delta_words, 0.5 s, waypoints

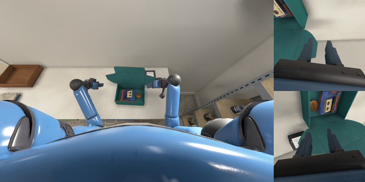R 110 630 362, -47 83 30, -88 -41 -24, 40. L -313 661 404, 23 82 53, -92 0 39, 34. Base. Head 0 63. Camera 897, 0 89 46, 100 0 0

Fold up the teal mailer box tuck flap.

R right 18 up 17 away 4 tipnear 10 cw 17 tipleft 10 close 1 L left 6 up 1 away 4 tipaway 4 cw 10 tipright 3 B500500500
